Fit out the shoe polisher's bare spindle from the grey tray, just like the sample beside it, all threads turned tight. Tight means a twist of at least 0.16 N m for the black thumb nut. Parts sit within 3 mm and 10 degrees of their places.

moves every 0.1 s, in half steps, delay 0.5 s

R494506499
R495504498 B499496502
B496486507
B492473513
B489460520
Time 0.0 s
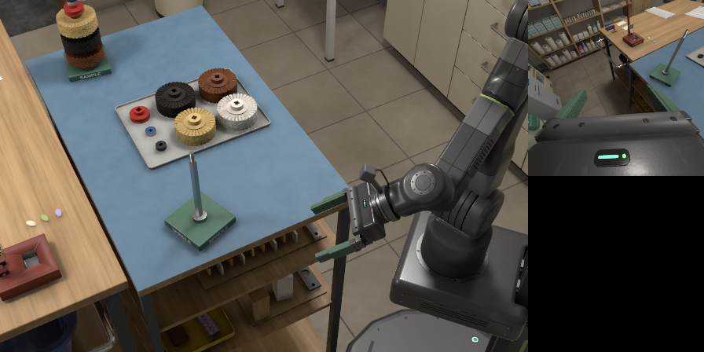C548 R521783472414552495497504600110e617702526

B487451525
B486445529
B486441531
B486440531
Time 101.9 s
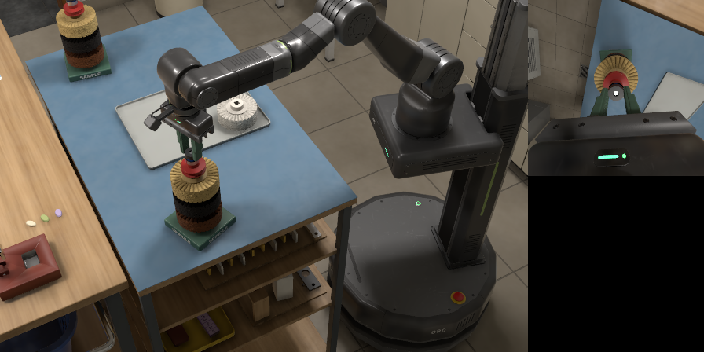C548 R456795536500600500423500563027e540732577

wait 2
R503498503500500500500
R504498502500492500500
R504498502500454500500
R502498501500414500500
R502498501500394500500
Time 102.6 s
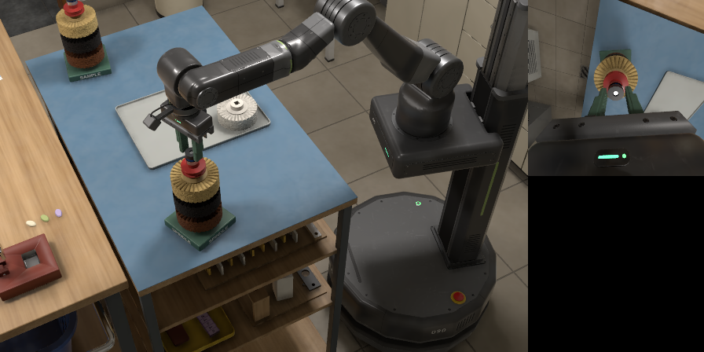C548 R456795536500600500424500565037e539732577

R501498503500392500500
R503498503500390500500
R503498503500390500500
R501496503500390500500
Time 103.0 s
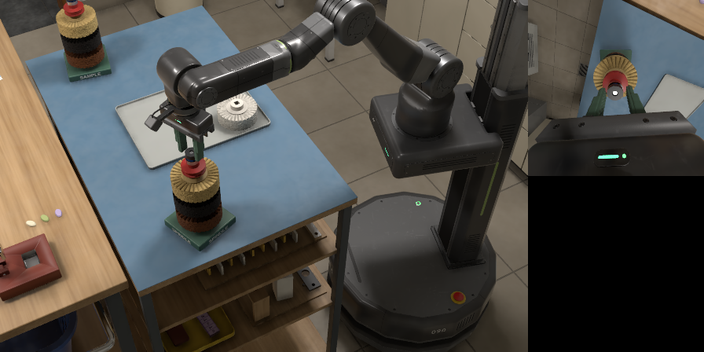C548 R456795536500600500416500554037e539732577

R501496503500392500500
R501498503500392500500
R503498503500390500500
R503498503500390500500
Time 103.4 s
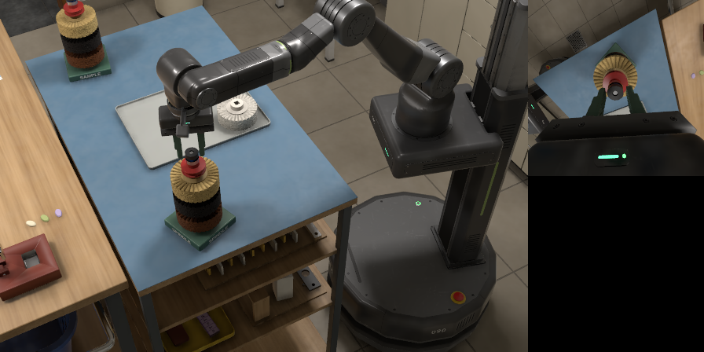C548 R456795536500600500401500488037e539733577

R501498503500390500500
R502498501500390500500
R502498501500390500500
R503496503500392500500
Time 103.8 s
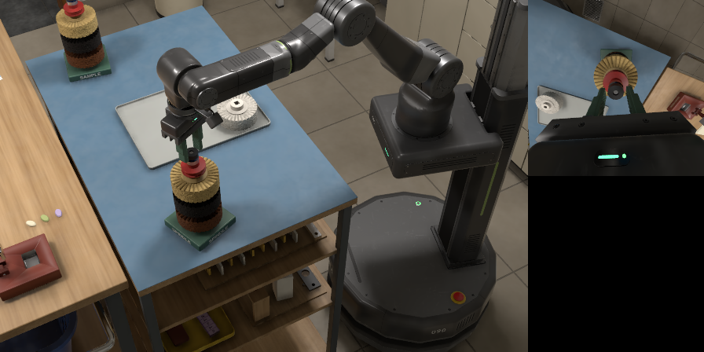C548 R456794536500600500449500414037e540732577

R503496503500392500500
R501498503500390500500
R501498503500398500500
R501498503500436500500
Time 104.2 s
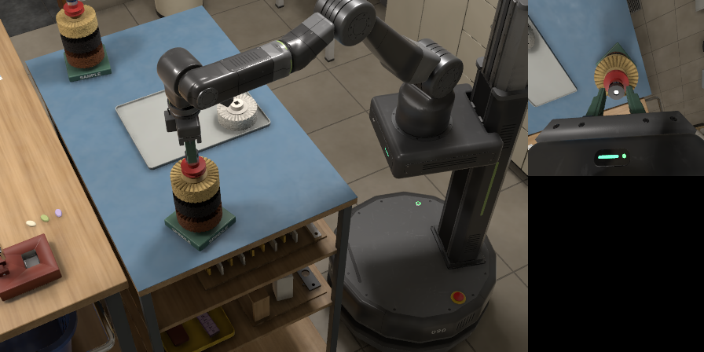C548 R456794536500600500528500404037e540732577

R503498503500476500500
hold
hold
R502498501500500500463
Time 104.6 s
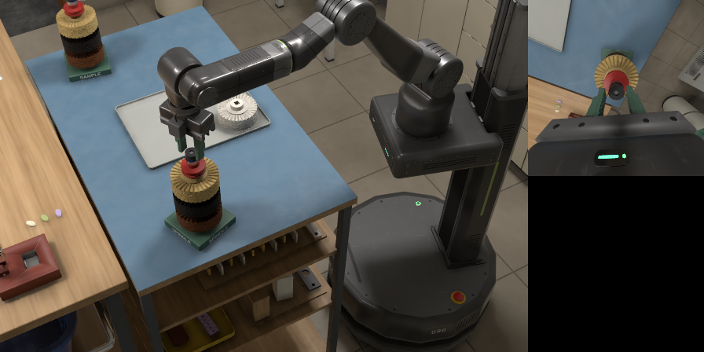C548 R456794536500600500584500446037e540732577

hold
R501498503
hold
hold
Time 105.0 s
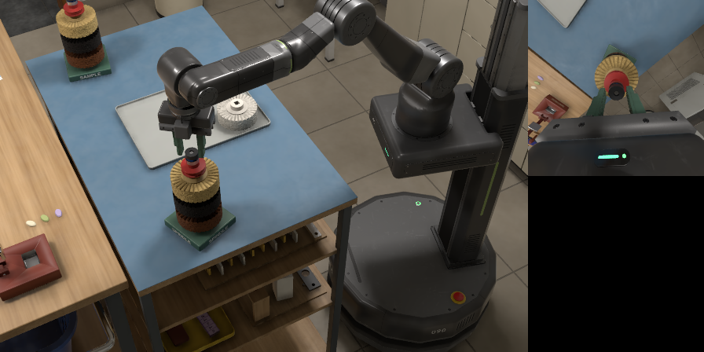C548 R456794536500600500598500482037e540732577

hold
R500498504500508500500
R500498504500544500500
R500498504500580500500
R500498504500598500500
R500498504499604502500
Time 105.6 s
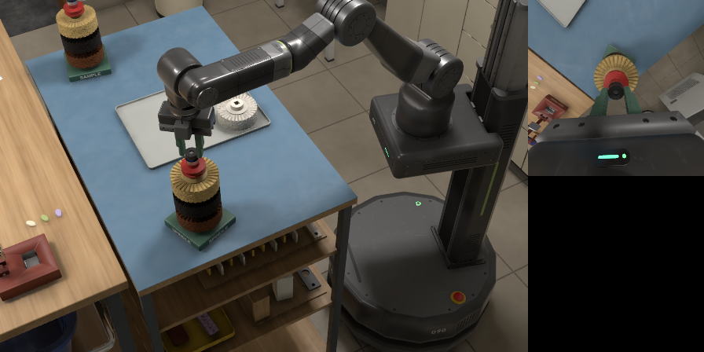C548 R456794536500600500598500482028e540732577

R500498504499604502500
R501498503500604500500
R501498503500604500500
R501498503500604500500
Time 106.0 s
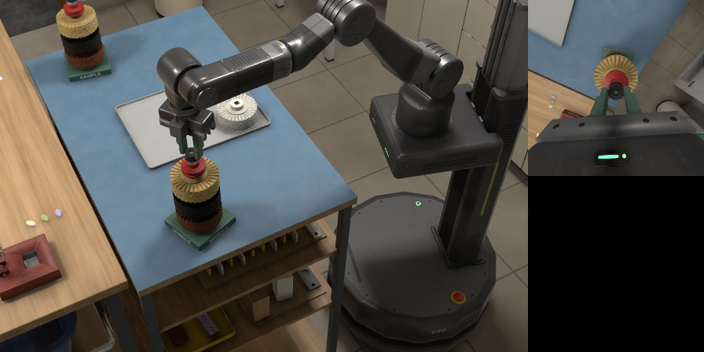C548 R456794536500600500589500454028e540733577

R501498503500604500500
R501498503499602502500
R501498503500602500500
R501498503500602500500
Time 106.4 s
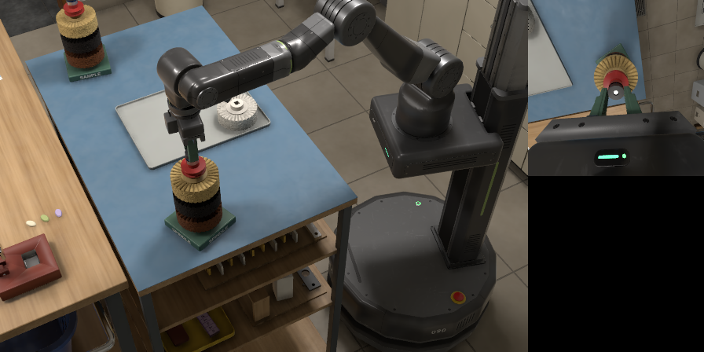C548 R456794536500600500524500403028e540732577

R501498503499604502500
R501498503500606500500
R502498501500604500500
R501498503500602500500
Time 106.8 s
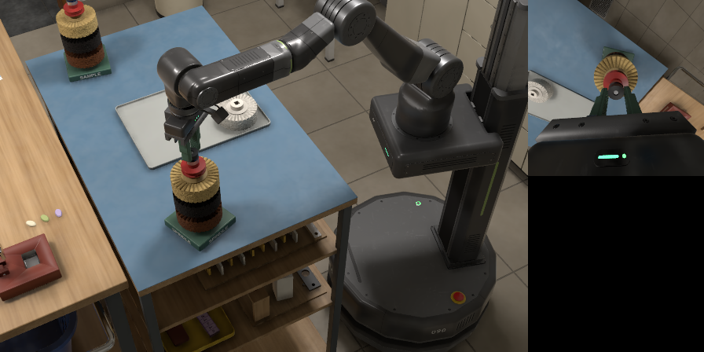C548 R456794536500600500458500409028e540732577

R499498502499604502500
R499498502499600502500
R499498502499564502500
hold
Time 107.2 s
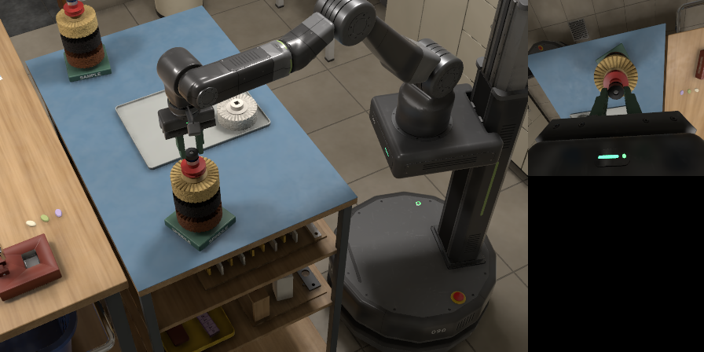C548 R456794536500600500407500463028e539732577

hold
hold
hold
R501498503500500500533
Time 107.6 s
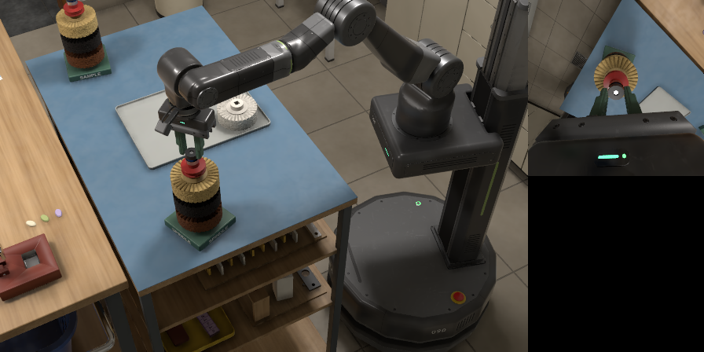C548 R456794536500600500409500541028e539733577

hold
hold
hold
hold
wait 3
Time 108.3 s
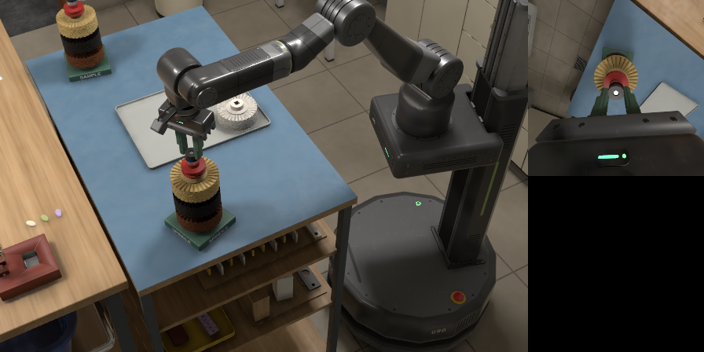C548 R456794536500600500411500545027e539733577

R501492503
R501480503
R505460504
R508438506
R524432515
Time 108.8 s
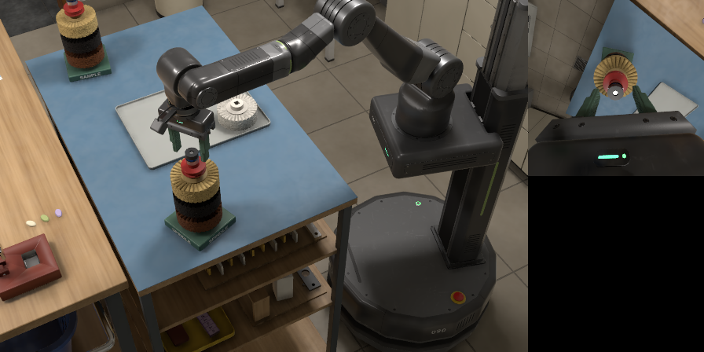C548 R456794536500600500411500545060e539733577

R549442528
R569456542
R578472546
R573484543
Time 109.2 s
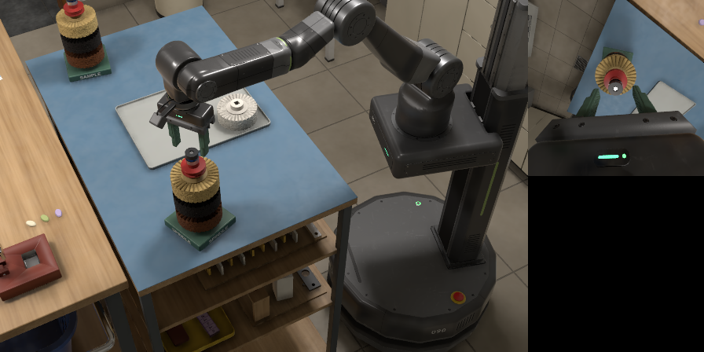C548 R456789536500600500410500545060e540732577

R563490536
R545492527
R529494517
R517496510
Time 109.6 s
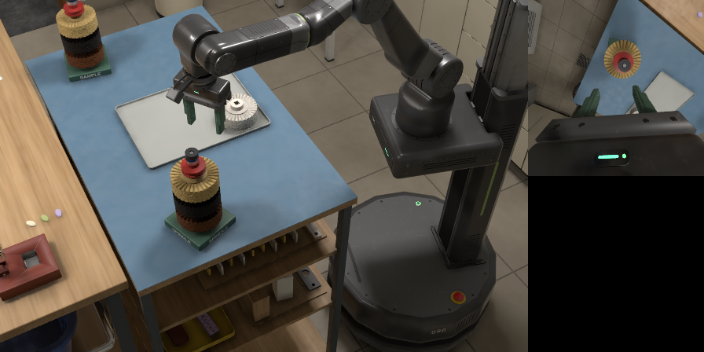C548 R467778542500600500410500545060e548723583

hold
hold
hold
hold
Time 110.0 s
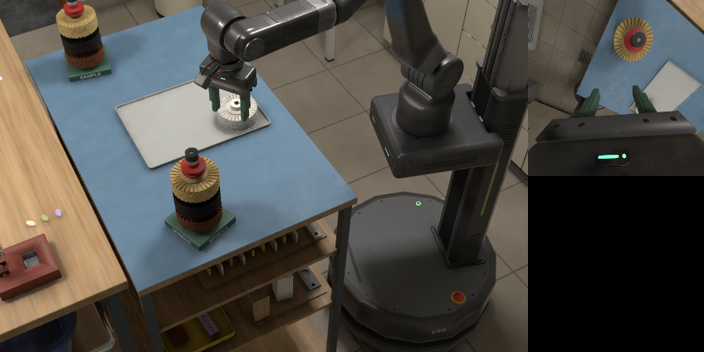C548 R478776549500600500410500545060e561713591

hold
hold
hold
hold
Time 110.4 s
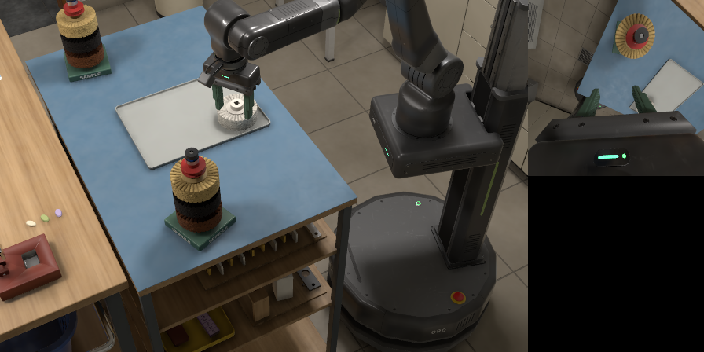C548 R480776549500600500410500545060e562712592

hold
hold
hold
hold
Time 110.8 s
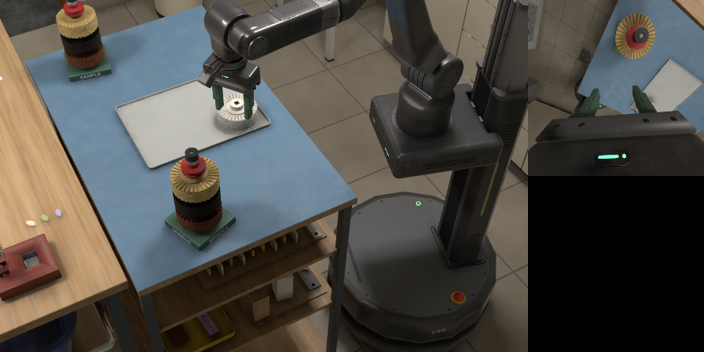C548 R480776549500600500410500545060e562712592

hold
hold
hold
hold
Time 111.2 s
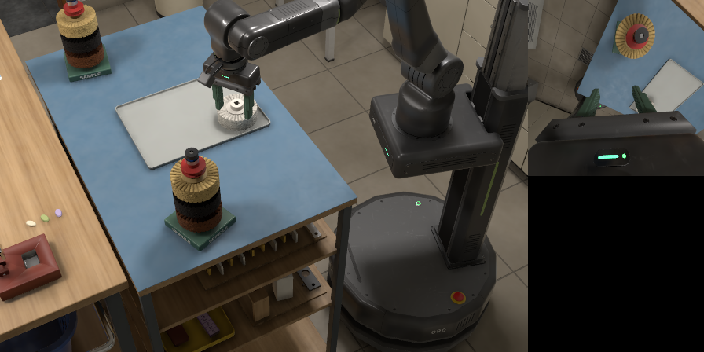C548 R480776549500600500410500545060e562712592

done
